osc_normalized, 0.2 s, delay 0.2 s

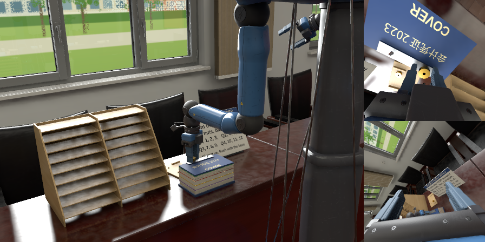R 589 -87 1356, 49 70 -51, 25 -68 -69, 94. L 342 397 884, 0 0 -100, -76 65 0, 35. Base. Camera -1108 517 1509, 95 -5 -30, -6 -100 -3

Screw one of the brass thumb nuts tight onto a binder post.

[0.000, 0.000, 0.000, 0.000, 0.000, 0.000, -1.00, 0.001, 0.000, 0.005, 0.000, 0.001, 0.581, 0.15, 0.000, 0.000, 0.000]
